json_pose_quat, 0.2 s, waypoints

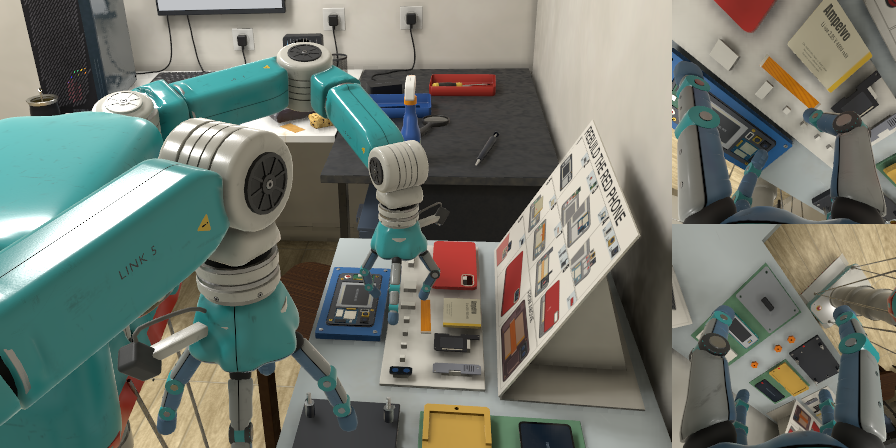R 315 -329 285, 0 0 -100, 0 100 0, 126, tips 0 -73 123, 72 0 123, 0 72 123, -72 0 123. L 456 208 64, 0 0 -100, 99 -15 0, 59, tips 0 36 123, 95 0 109, 0 -36 123, -96 0 108. Base. Camera 410 -782 687, -4 89 -45, 100 2 -5
{"right": {"position": [0.315, -0.329, 0.285], "rotation": [0.001, 0.001, -1.000, 0.000], "gripper": 0.126, "thumb": [0.000, -0.073, 0.123], "index": [0.072, 0.000, 0.123], "middle": [0.000, 0.072, 0.123], "ring": [-0.072, 0.000, 0.123]}, "left": {"position": [0.456, 0.208, 0.064], "rotation": [0.002, 0.757, 0.654, -0.001], "gripper": 0.059, "thumb": [0.000, 0.036, 0.123], "index": [0.095, 0.000, 0.109], "middle": [0.000, -0.036, 0.123], "ring": [-0.096, 0.000, 0.108]}, "base": [0.000, 0.000, 0.000]}

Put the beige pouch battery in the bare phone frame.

{"left": {"position": [0.523, 0.215, 0.063], "rotation": [0.002, 0.757, 0.654, 0.000], "thumb": [0.000, 0.037, 0.122], "index": [0.097, 0.000, 0.108], "ring": [-0.097, 0.000, 0.108]}}
